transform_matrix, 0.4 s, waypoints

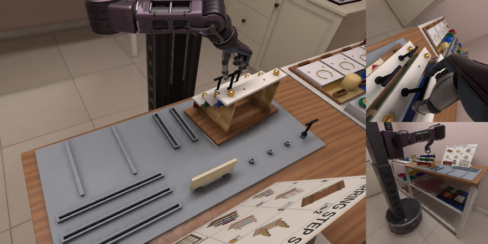R 435 -114 992, 23 3 -97, -10 100 1, 32, tips 12 8 105, 13 68 106, 5 38 53, -8 36 47, -18 35 43. Base. Camera 865 -581 1399, -57 40 -72, 51 86 8
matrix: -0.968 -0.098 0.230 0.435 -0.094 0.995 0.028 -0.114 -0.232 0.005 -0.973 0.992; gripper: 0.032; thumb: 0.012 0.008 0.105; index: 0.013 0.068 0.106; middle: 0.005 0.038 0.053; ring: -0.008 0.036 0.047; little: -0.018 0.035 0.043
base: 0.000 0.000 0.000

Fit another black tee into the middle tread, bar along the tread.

matrix: -0.968 -0.098 0.229 0.436 -0.094 0.995 0.027 -0.114 -0.231 0.004 -0.973 0.990; gripper: 0.044; thumb: 0.012 0.000 0.105; index: 0.013 0.078 0.106; middle: 0.005 0.037 0.057; ring: -0.008 0.035 0.050; little: -0.018 0.035 0.045
